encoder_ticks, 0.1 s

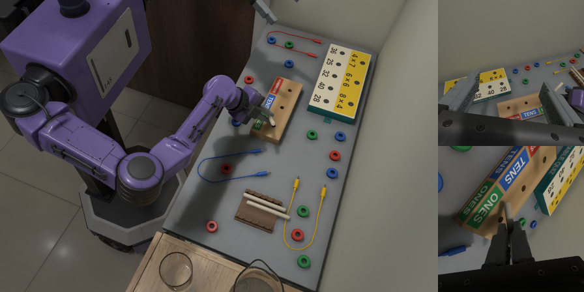R joints 82 14 81 100 20 67 -63, 520 127 86, 58 41 -70, 31 69 66, 10. L joints 151 104 54 139 56 69 -4, 482 302 334, 84 -25 -48, -38 -91 -18, 94. Torso joints 721. Camera 629 -547 974, -19 49 -85, 93 38 1
2976,2204,2974,3182,2272,2812,1333,10,3767,3228,2664,3627,2685,2836,1999,94,721

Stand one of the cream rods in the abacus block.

3035,2096,2924,3068,2347,2696,1091,0,3767,3228,2664,3627,2686,2836,1998,94,721
